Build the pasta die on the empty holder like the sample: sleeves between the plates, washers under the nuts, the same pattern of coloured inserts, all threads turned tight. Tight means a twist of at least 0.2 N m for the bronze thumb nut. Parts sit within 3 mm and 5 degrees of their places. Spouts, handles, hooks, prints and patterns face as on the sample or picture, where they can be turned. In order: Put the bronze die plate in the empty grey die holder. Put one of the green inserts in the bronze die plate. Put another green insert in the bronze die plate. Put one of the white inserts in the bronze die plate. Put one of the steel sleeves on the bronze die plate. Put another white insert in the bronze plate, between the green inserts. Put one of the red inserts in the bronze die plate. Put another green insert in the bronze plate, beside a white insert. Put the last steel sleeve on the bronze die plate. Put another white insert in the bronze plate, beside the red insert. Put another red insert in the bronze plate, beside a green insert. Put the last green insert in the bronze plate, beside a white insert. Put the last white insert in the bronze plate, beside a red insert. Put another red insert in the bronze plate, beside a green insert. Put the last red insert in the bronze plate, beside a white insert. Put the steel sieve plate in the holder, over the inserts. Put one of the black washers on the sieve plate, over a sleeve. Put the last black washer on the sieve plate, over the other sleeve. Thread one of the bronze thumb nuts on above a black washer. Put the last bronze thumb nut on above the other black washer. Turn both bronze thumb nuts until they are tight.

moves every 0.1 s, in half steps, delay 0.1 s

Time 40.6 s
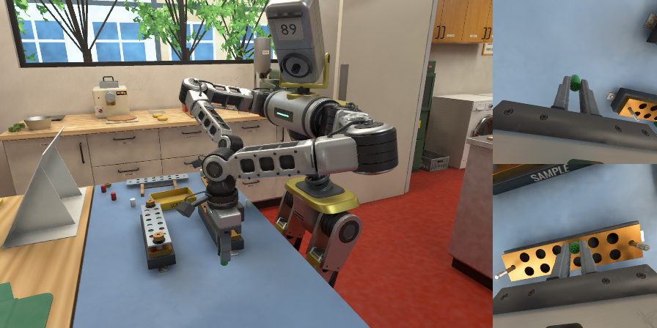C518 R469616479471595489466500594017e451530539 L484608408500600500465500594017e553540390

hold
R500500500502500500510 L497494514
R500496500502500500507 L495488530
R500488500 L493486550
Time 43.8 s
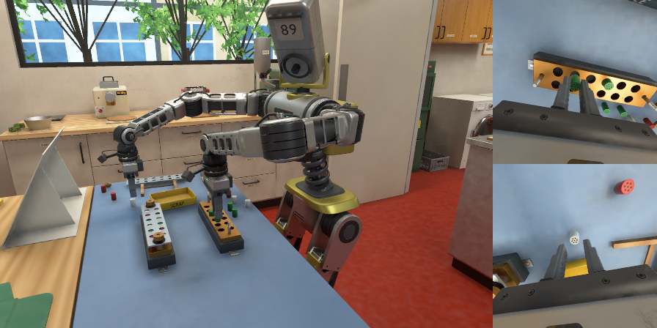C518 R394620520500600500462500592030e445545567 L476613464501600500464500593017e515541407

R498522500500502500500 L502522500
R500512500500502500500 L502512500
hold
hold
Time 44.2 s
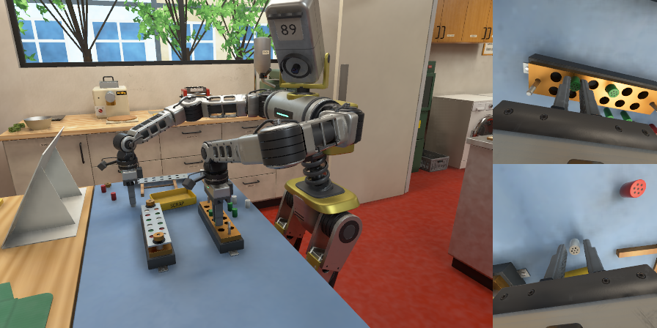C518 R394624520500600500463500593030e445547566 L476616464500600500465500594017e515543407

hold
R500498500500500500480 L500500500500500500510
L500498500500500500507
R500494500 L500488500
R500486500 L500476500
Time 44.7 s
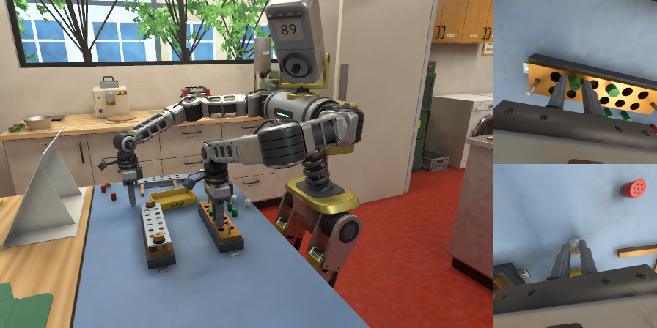C518 R394624520500600500463500593017e445547567 L476616464500600500465500594024e515542407

R500470500e499478504 L500468500
R504458499500500500493e501470506 L501464496
R523450491 L503466478
R547450480 L506472454e536480475
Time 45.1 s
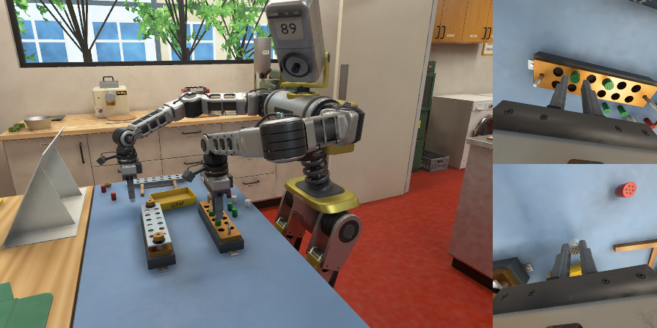C518 R395617520500600500463500593017e445541569 L476609463500600500465500594024e517539405

R569456468 L508480434500498500500
R584468461 L511490425
R591478459 L511496421500498500500
R592482457500502498500 L511500421
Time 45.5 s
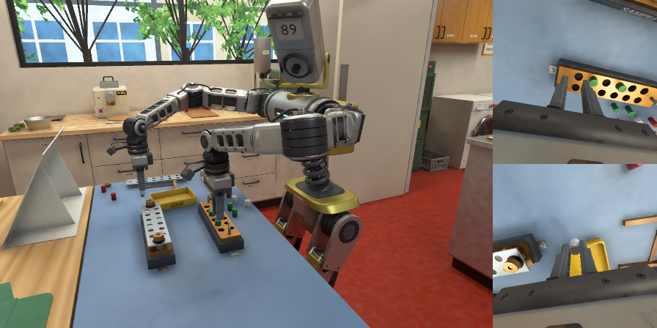C518 R411608512499600500463500593017e446533573 L478605449500600500464500593024e529537397

R593486457 L511502421
R593488457 L511504421498498500500
R594492455 L511506421
R594494455 L511506423500498500500
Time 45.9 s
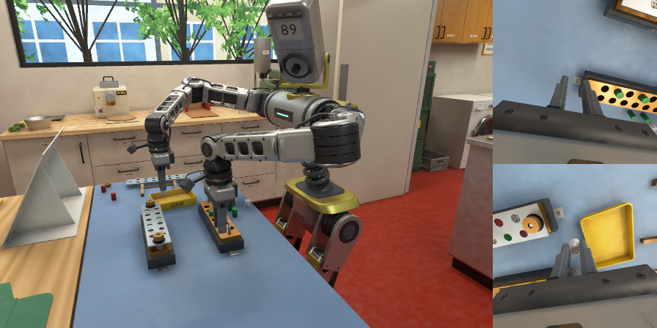C518 R431605503499600500464500593017e446529569 L480606431500600500463500593024e542539392

R594494455e504480462 L509510420e542502487
R592496457e506480454 L509512422e537500490
R593500457 L511516423498498500500
R593502457 L512522427
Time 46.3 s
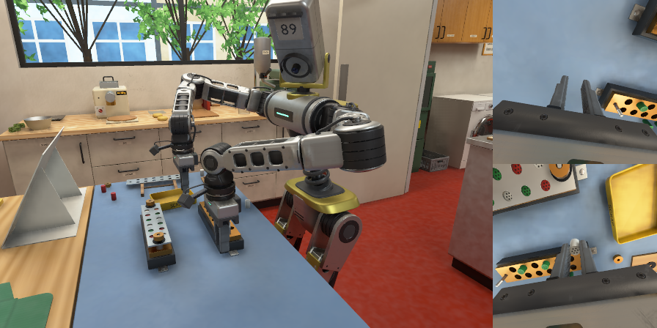C518 R452604493500600500464500593017e447525559 L483608413500600500462500592024e550540390

R593504457 L508524446500498500500
R589510458 L503522470
R569516468498502500500 L501514488
R543518481 L501504496
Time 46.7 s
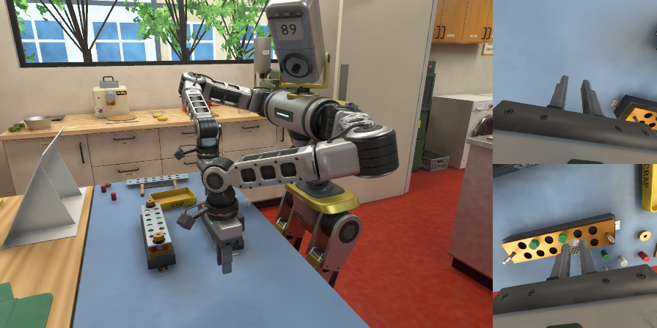C518 R472605484500600500464500593017e450525546 L484613403500600500461500592024e553542390

R520510492
R505504497
hold
hold
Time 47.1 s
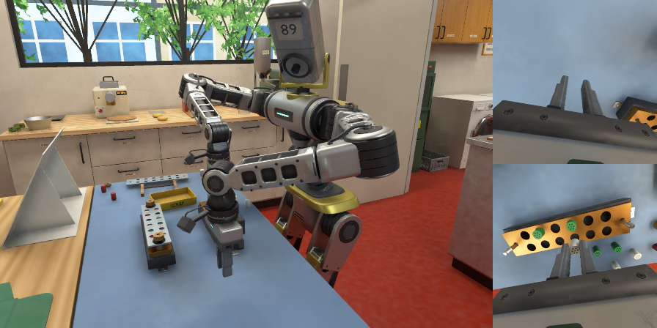C518 R476607482500600500465500594017e450526544 L484613403500600500461500592024e553542390

R500512500
R500524500502498500500
R500530500
R500530500500500500500
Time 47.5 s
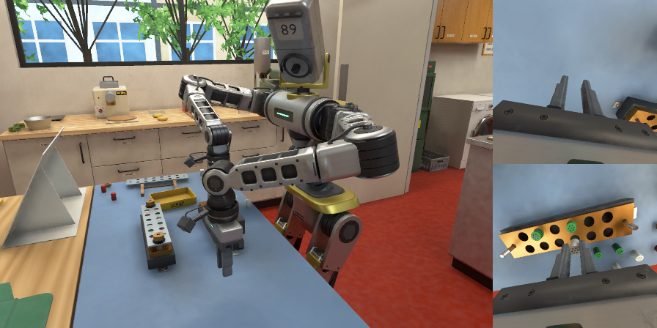C518 R476611482500600500464500593017e450528543 L484613403500600500461500592024e553542390

R500528502
R500522500
R502512500
R500504500
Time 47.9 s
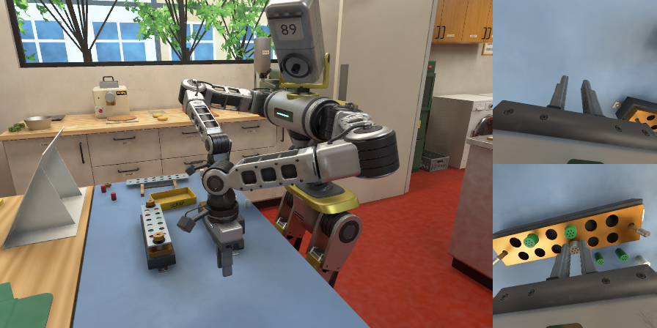C518 R476616482500600500464500593017e450531542 L484613403500600500461500592024e553542390

hold
hold
R500500500500500500510 L499488514500500500506
R500498500500500500507 L499476533
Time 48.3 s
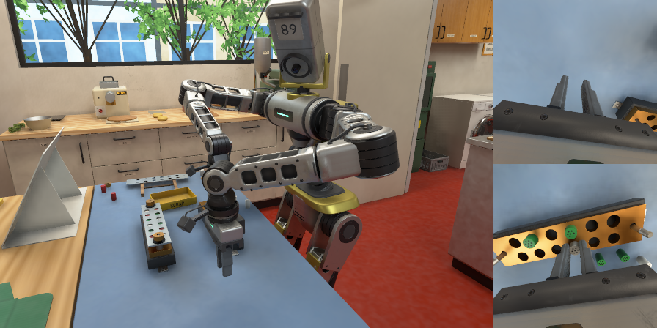C518 R476616482500600500464500593021e450531542 L484612404500600500461500592025e553541390

R500488500 L497474559
R500478500 L499478580
R500468500 L499484588
R497464505500498500500 L498488592e459488509
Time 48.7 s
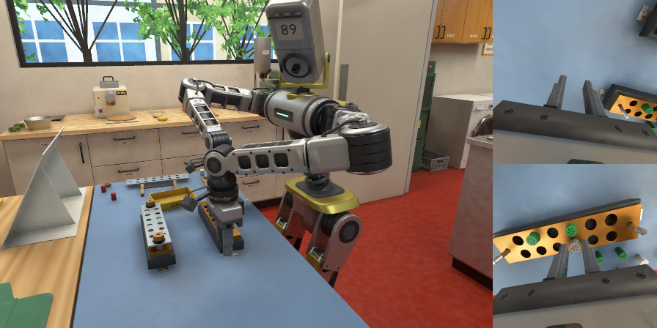C518 R476612482500600500464500593024e450528543 L484607420500600500461501592030e548540391

R483466531500482502500 L498490592e454482512
R468472561500466502500e489476569 L498492592e449488515
R459480583500454502500e488478592 L498494592
R457486593498446502500 L498496592
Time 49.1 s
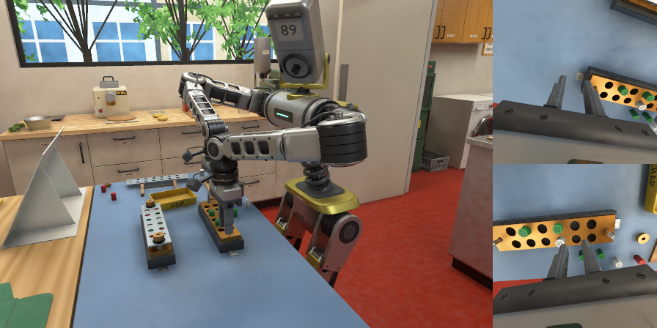C518 R470606494498600499444500583024e448523557 L483605441500600499461501592030e537537394

R459492600498444502500 L498498592
R463496602500444502500 L498498592
R469498604500442502500 L498498592
R473498605498442502500 L498500592
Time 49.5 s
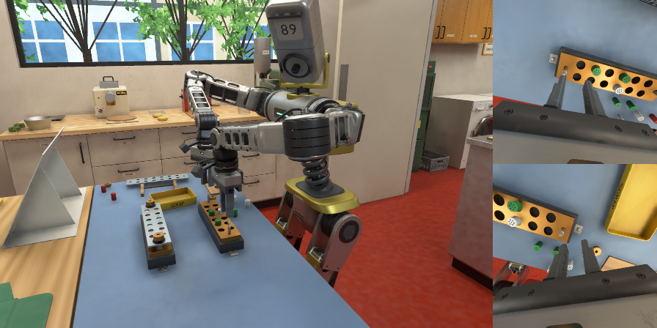C518 R462604516498600496414500551024e450525585 L483605461500600499461501592030e522536402

R478500608498444502500e547518629 L498500592e431494554
R482502607498446502500e561524624 L498502592
R487502606498446500500 L498504592
R491504607498444500500 L498504592
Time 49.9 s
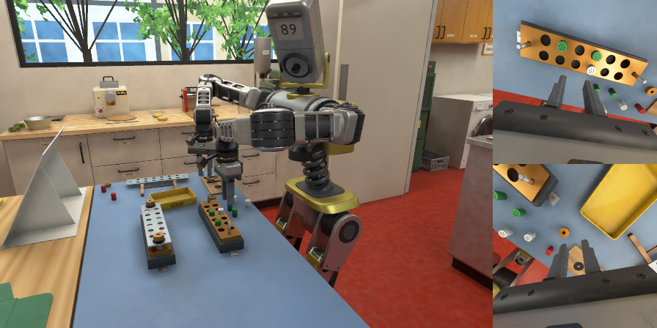C518 R458605540499600493401500512024e463531613 L483605482500600499461501592030e506536416

R496506610498446500500 L498504592
R500508611498448500500 L498506592
R502510609500448500500 L499510590
R507512608500448500500 L499512590
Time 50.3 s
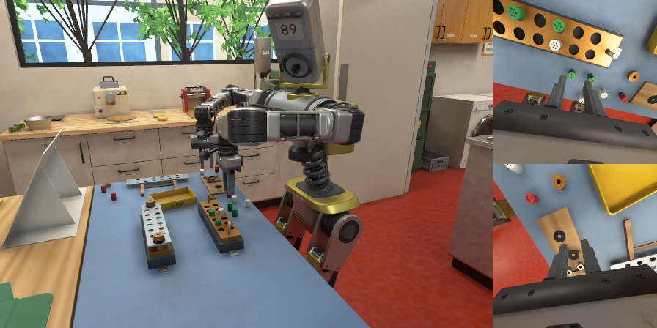C518 R458606564503600491404500472024e488546634 L482607502501600499460501592030e495538433

R511518607498450500500 L499516590
R512524603498454500500 L500520584
R509526580500466498500 L499524561
R505524550502478498500 L498524536
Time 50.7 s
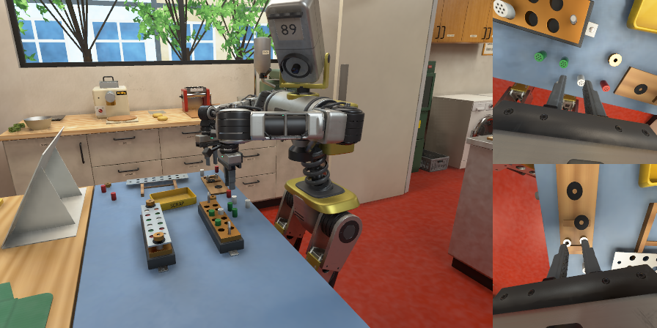C518 R461611585506599491418500442024e510556639 L482611520501600499461501592030e490542450

R503516523502488500500 L498516516
hold
hold
hold
